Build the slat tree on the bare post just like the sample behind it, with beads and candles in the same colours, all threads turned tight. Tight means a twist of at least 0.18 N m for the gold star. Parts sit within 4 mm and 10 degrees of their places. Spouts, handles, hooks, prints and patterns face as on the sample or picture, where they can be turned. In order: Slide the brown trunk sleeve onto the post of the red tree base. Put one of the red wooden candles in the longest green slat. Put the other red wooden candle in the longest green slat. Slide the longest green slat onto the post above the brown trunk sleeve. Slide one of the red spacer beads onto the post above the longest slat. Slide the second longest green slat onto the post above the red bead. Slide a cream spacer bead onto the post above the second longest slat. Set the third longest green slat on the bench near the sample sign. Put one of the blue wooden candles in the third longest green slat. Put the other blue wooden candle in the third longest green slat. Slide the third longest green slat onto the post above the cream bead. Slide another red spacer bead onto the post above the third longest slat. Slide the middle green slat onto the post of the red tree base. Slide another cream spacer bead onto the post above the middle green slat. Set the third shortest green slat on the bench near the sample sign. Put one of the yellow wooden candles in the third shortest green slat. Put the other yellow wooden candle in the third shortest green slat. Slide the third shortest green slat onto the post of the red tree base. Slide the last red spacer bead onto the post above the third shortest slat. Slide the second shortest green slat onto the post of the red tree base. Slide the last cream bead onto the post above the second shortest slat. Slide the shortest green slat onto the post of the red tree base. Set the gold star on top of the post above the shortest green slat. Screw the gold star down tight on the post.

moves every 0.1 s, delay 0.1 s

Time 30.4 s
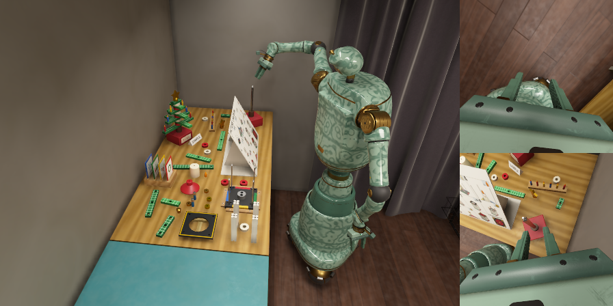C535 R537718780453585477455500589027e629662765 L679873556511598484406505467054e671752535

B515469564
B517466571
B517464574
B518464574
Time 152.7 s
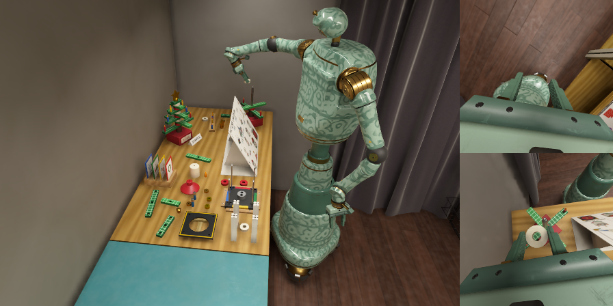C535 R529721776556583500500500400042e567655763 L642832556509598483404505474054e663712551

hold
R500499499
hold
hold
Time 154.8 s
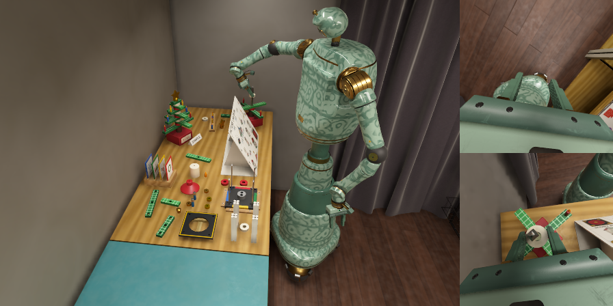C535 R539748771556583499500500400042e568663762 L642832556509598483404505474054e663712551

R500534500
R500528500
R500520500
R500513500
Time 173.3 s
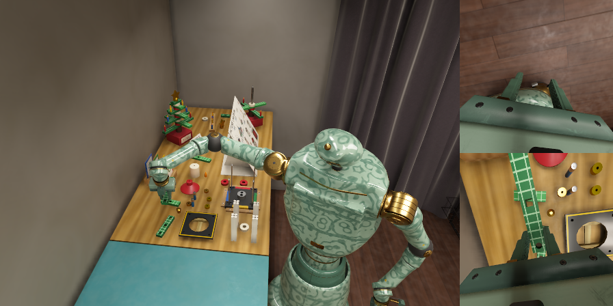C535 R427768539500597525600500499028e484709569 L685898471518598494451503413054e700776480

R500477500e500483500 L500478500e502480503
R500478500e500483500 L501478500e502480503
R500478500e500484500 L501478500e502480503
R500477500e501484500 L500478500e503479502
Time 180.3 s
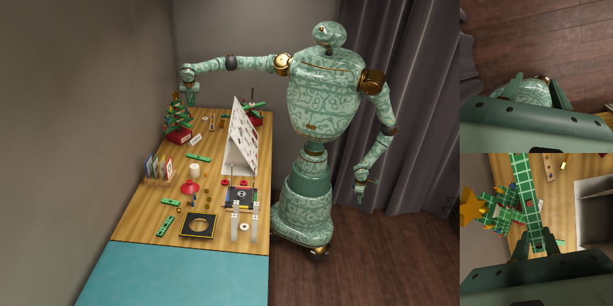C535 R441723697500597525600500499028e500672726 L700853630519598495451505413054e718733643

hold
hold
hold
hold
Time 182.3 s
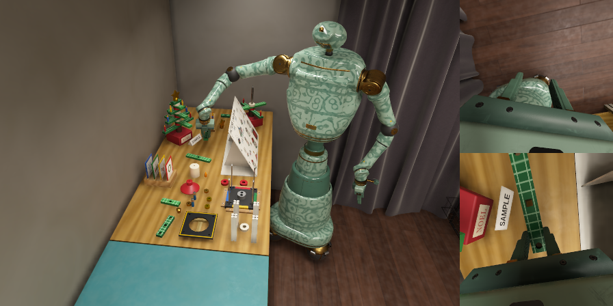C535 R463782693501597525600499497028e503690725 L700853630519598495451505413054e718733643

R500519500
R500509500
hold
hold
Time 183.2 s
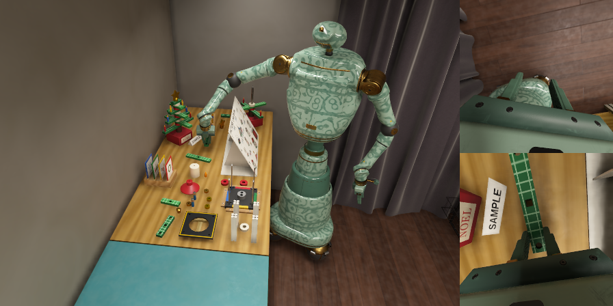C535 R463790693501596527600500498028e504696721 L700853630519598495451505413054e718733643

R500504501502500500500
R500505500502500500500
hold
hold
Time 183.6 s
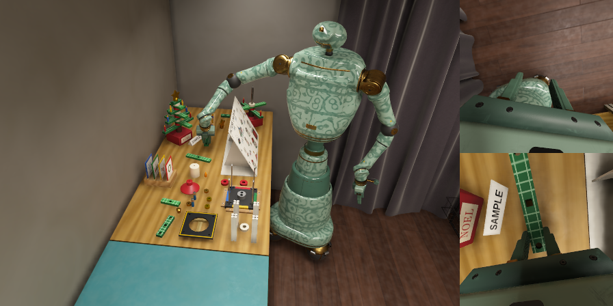C535 R463791693501596529600500498028e505697720 L700853630519598495451505413054e718733643

hold
Re498496499
Re496493497
R500499499e495491496
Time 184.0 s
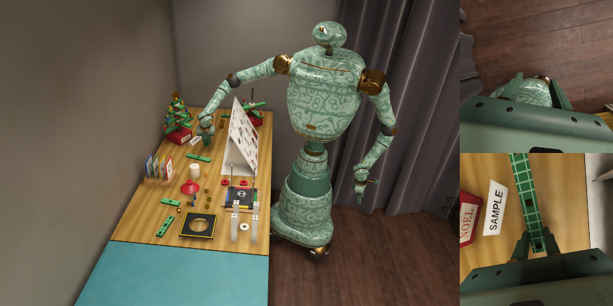C535 R463791693501596529600500498028e504696719 L700853630519598495451505413054e718733643

Re495491496
Re495491495
Re496491495
hold
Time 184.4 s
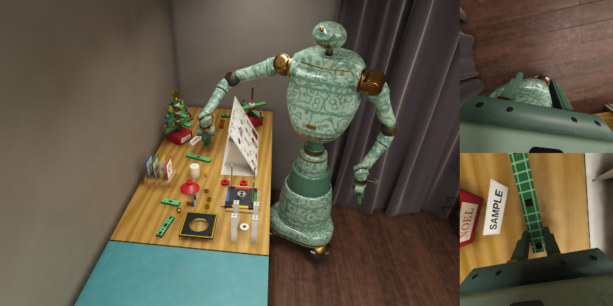C535 R463791693501596529600500498028e502692717 L700853630519598495451505413054e718732643

R500500500
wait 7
R500500500
R500506500
R500512500
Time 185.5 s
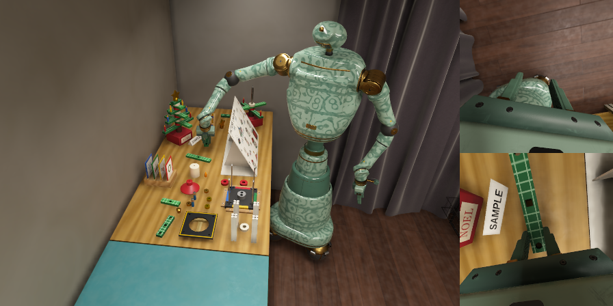C535 R463791693501596529600500498028e502693716 L700853630519598495451505413054e717732643

R500514500500500501500
R500512500
R500510500
R500507500
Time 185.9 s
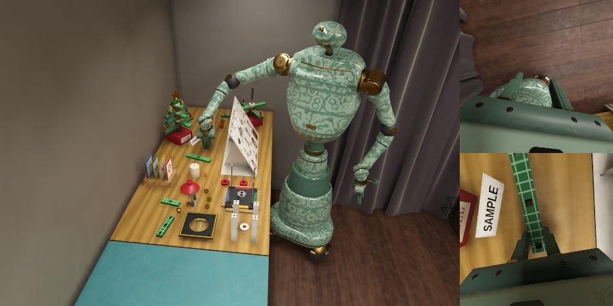C535 R463797693500596529600501498028e503697713 L700853630519598495451505413054e717732643

R500504500
R500502499499500500500
hold
hold
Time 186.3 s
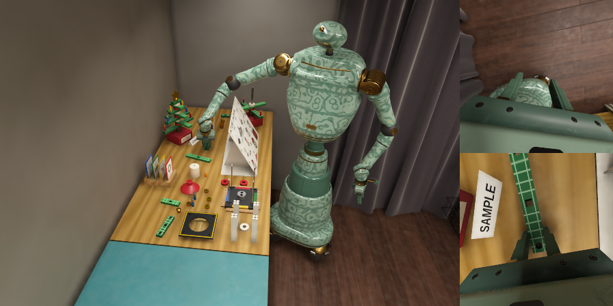C535 R463798693500596530600500498028e503697713 L700853630518598495451505413054e717732643

R500501500
R500500500499500500512
hold
hold
hold
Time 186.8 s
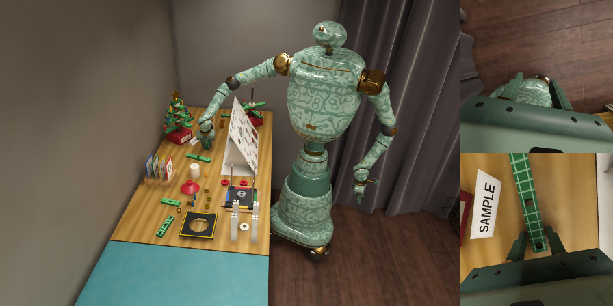C535 R463798693501596529600500498040e503697713 L700853630519598495451505413054e717732643

R500498500
R499492499
R499483498
R500473497
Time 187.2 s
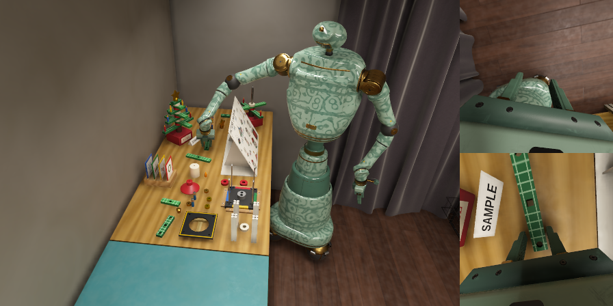C535 R462795693500596529600500498040e502695715 L700853630519598495451505413054e717732643

R501466499
R502466509501501500500
R503470522502503500488
R504477536503507499500
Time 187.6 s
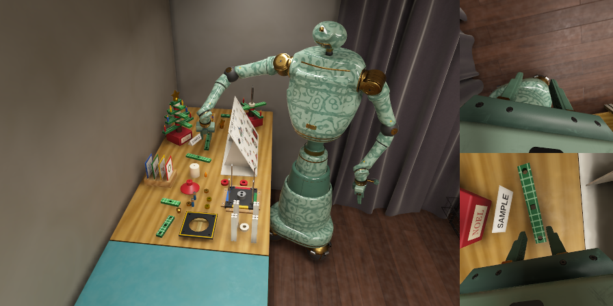C535 R463781697500595530600501496038e501685723 L700853630519598495451505413054e717732643

R505483545504509499500
R506489551505510499500
R506492553505511499500
R506495553505512498500
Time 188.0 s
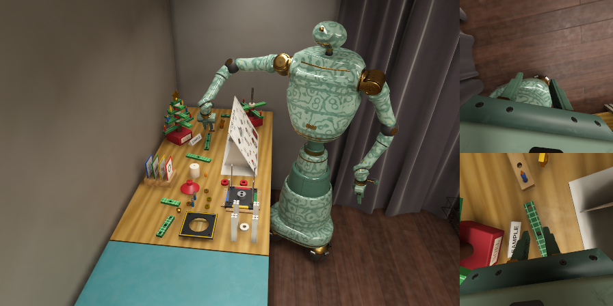C535 R465776717506593535598501481028e503676732 L700853630519598495451505413054e717732643

R506497553505511498500
R507499550505510498500
R506500547504508499500
R505503540502506499500
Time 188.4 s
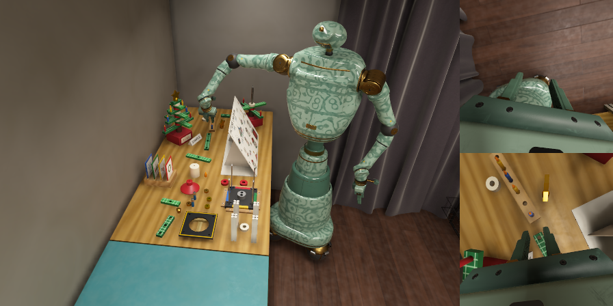C535 R467775739514591540595500467028e504672736 L700853630518598495451505413054e717732643

R503504533501504500500
R502506523
R502506515501500500500
R501504507
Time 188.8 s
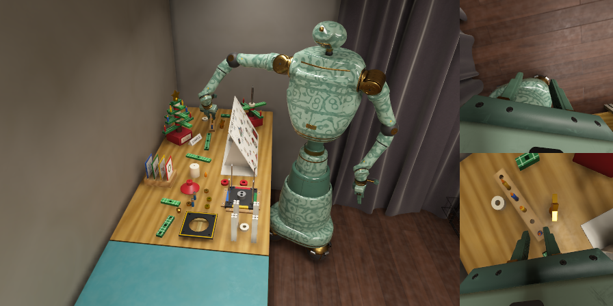C535 R468777749515590540593500464028e505671737 L700853630519598495451505413054e717732643

hold
hold
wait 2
R501504495
R501510492
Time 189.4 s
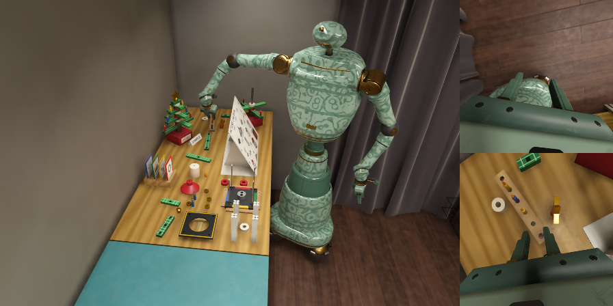C535 R468778749515590541593500464028e505673737 L700853630519598495451505413054e717732643

R500516493
R500520497
R500523499
R500523500
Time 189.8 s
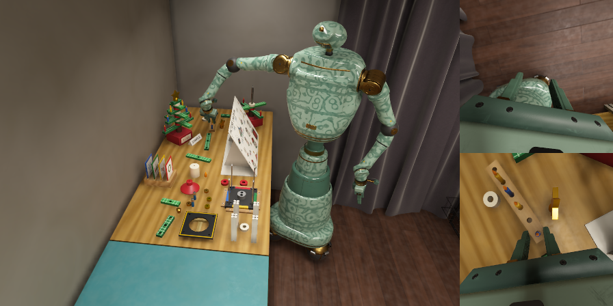C535 R468786748515590541593500464028e504680734 L700853630519598495451505413054e717732643

R501519500500500500500
R501514500
R500507500
hold
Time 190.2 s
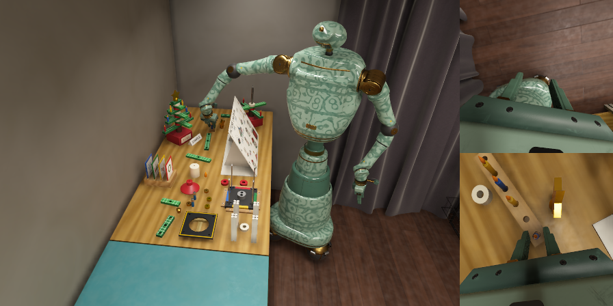C535 R469793748516590541593500464028e505687731 L700853630519598495451505413054e717732643

hold
R500500500500500500472
hold
hold
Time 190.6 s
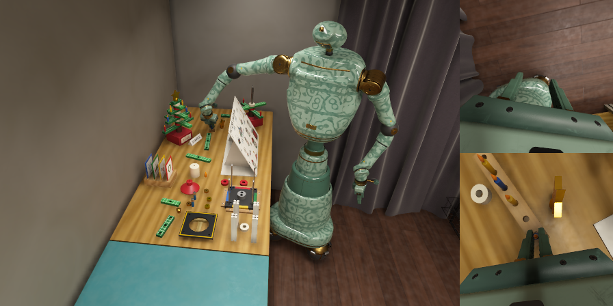C535 R469793748516590541593500464010e505687731 L700853630519598495451505413054e717732643

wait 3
R500491500
R500482499
R499477496
R499478489
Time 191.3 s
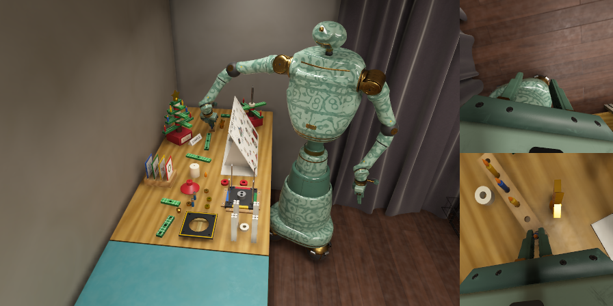C535 R468788747515590541593501464010e504681733 L700853630519598495451505413054e717732643

R498483475500498500500
R497490462500496500500
R496496451500493499500
R495498446500491499500
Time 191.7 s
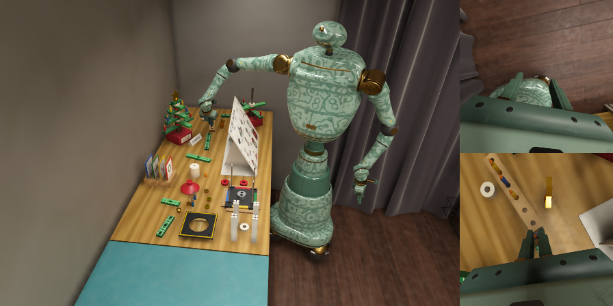C535 R467782735513590541595500468010e503679732 L700853630519598495451505413054e717732643

R494499444500490500500e493512478
R494500444500490500500
R494501444500490500500
R495502445500490500500
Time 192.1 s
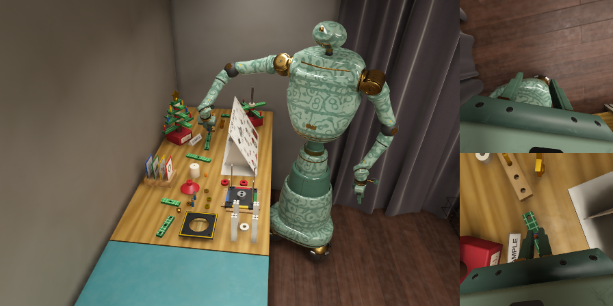C535 R466782714509590543598500480010e501683725 L700853630519598495451505413054e717732643

R495504446500490501500
R495505448500491501500
R496508455500493500500
R497510463
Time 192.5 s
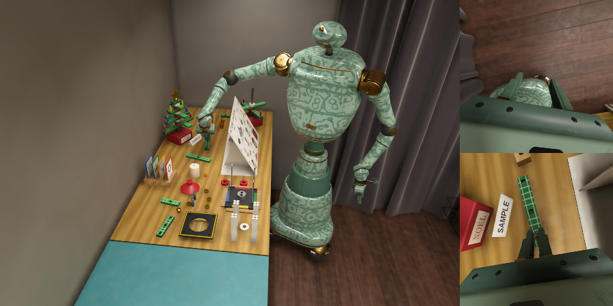C535 R463784688502590544600500496010e500692706 L700853630519598495451505413054e717732643

R498511475
R499510486
R499507495
R500503499
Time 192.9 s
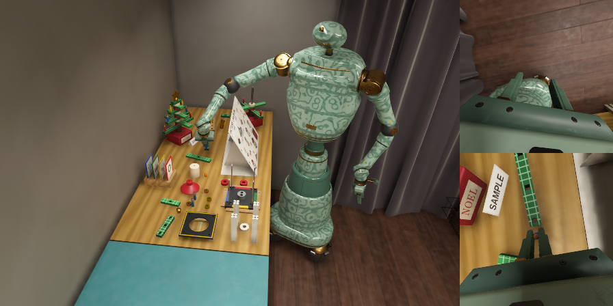C535 R463788679501590544600500497010e502697698 L700853630519598495451505413054e717732643

hold
R500499500500499500500
hold
hold
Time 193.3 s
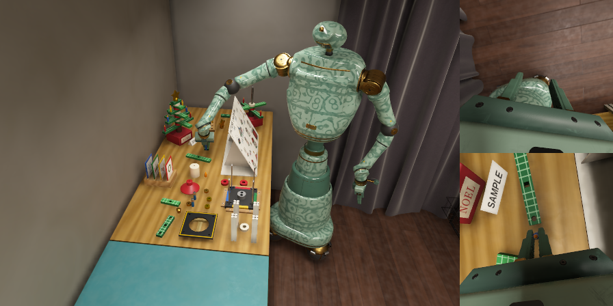C535 R462789679501590544600500498010e502697698 L700853630519598495451505413054e717732643

hold
R500500506
R500499513
R500499518
R500500519
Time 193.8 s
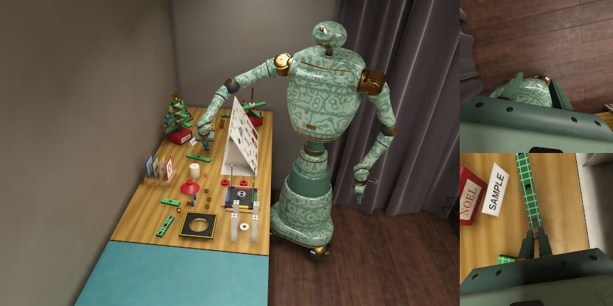C535 R462788682501590544600500498010e501696702 L700853630519598495451505413054e717732643

R501501515
R500502510
R500504506
R500505502
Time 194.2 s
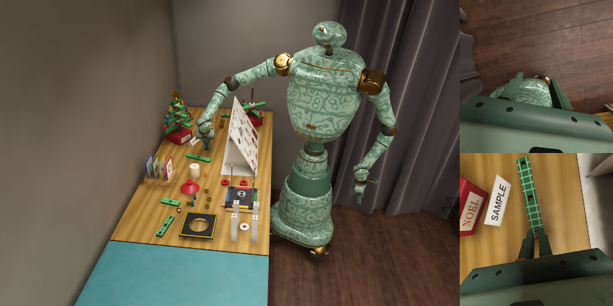C535 R462789688501590544600500498010e501695705 L700853630519598495451505413054e717732643

R500506500
R500507500
R501509500
R501510501
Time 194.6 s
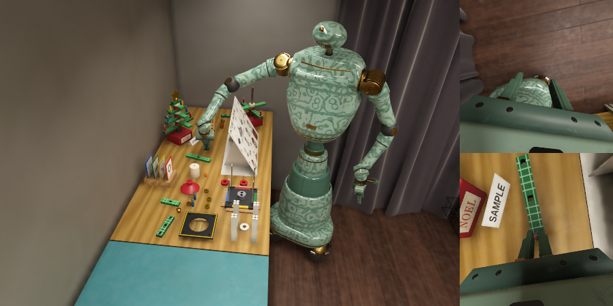C535 R462792688501590544600500498010e502698703 L700853630518598495451505413054e717732643

R500512501
R500513502
hold
hold
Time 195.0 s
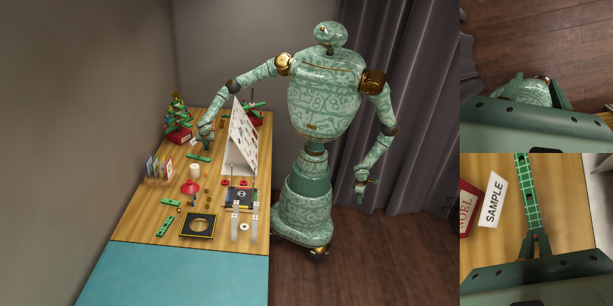C535 R462793688500590544600500498010e503699702 L701853630518598495451505413054e717732643

hold
R500506501
R500501500499500500513
R500500500
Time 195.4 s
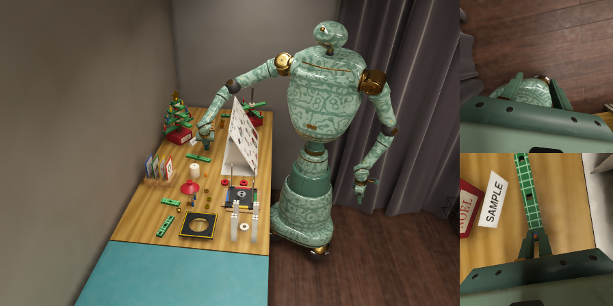C535 R462793688501590544600500498010e503698703 L700853630518598495451505413054e717733643

R501500500500500500500
R501499500
R500498499
R500492498
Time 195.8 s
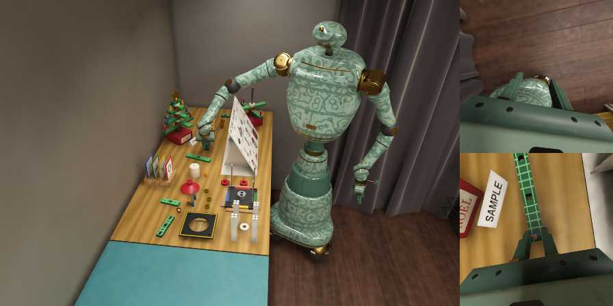C535 R462793688501590544600500498023e503698703 L700853630518598495451505413054e718732643

R500482497
R500469495
R499461495
R497463502500498500500
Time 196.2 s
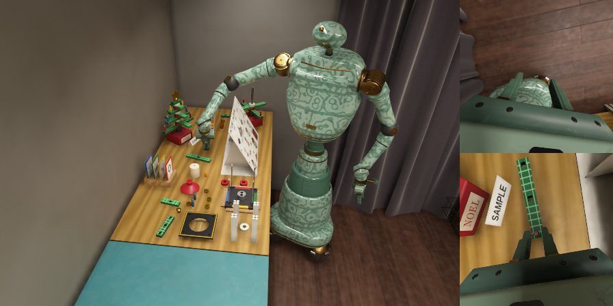C535 R462784686500590544600500498023e500691708 L700853630519598495451505413054e718732643

R495469509500497500500
R496480512500497499500
R496489510500497500500
R498496505
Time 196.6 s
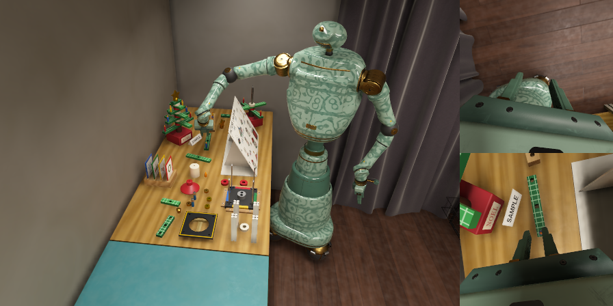C535 R461773690499590543600500502023e499684714 L700853630519598495451505413054e717732643

R499499501500499500500
hold
hold
B499500499
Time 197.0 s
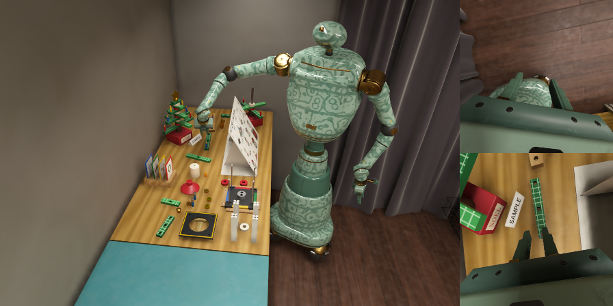C535 R460772690498590543600500503023e499684715 L700853630519598495451505413054e717732643

B495497490
B487492473
B479488456
R500500504 B473485444
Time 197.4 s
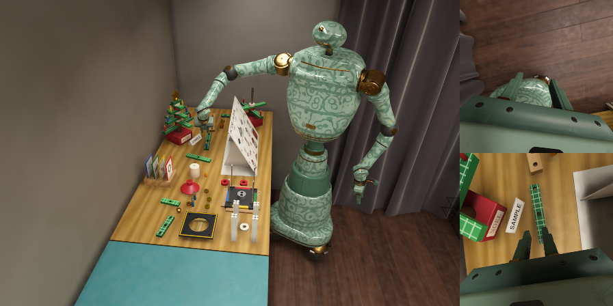C535 R461772702500590544600500498023e502684729 L698853630518598494446505416054e715732642

B470483439
B471484441
B476487451
B484491467
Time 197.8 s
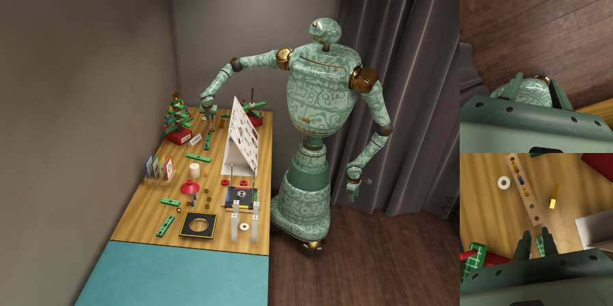C535 R469772746508590543598500481023e513684764 L689853634517598491433505426054e709732642

B493496485
hold
hold
hold
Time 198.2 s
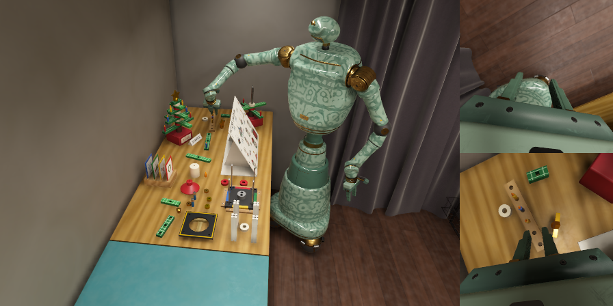C535 R472772756510590542597500477023e516684769 L688853634517598490430505429054e708732642

hold
R500498504500498500505
R498496507500496500500
R497495514500493500500
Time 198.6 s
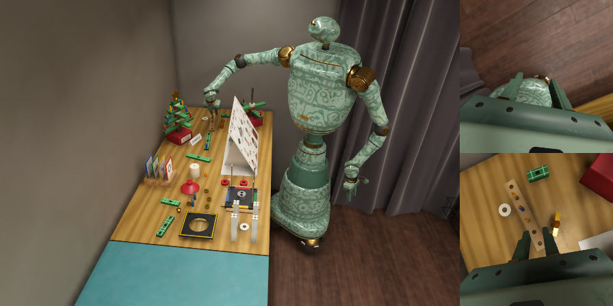C535 R472772757509590543598500479028e516683770 L688853634517598490430505429054e708732642

R496495521500490500500
R495497528500486500500
R494499531500484500500
R494502530500485500500
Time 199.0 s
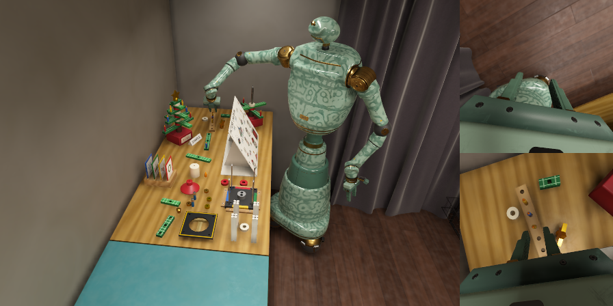C535 R470770766502590543600500496028e519680776 L688853634517598490430505429054e708732642

R495506527500487500500
R496511522500490501500
R497514516500493501500
R498513510501496500500
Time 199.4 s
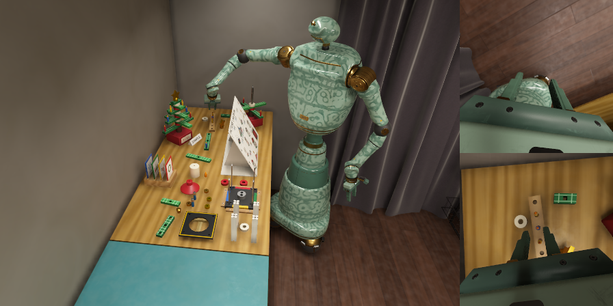C535 R467774777494590543599500513028e520679779 L688853634517598490430505429054e708732642

R499511505500498500500
R500506501500499500500
R500502500
hold
